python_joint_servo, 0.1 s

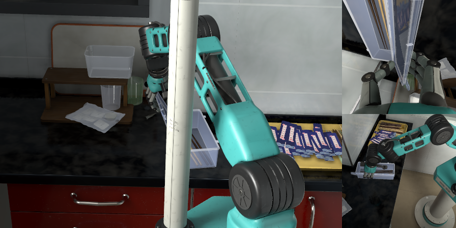R joints -71 53 67 22 45 -97, 316 591 151, 32 12 -94, -84 50 -22, 25, tips 0 -16 118, 19 24 122, 0 24 122, -19 24 123. Camera -815 -529 924, 64 62 -45, 70 -71 3
arm.servo_j([-1.241, 0.921, 1.177, 0.381, 0.782, -1.692])
arm.gripper.move(0.025)
arm.move_thumb(0.000, -0.016, 0.118)
arm.move_index(0.019, 0.024, 0.122)
arm.move_middle(0.000, 0.024, 0.122)
arm.move_ring(-0.019, 0.024, 0.123)

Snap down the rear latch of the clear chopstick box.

arm.servo_j([-1.127, 0.863, 1.250, 0.176, 0.747, -1.586])
arm.gripper.move(0.034)
arm.move_thumb(0.000, -0.025, 0.121)
arm.move_index(0.019, 0.024, 0.123)
arm.move_middle(0.000, 0.024, 0.123)
arm.move_ring(-0.019, 0.023, 0.123)
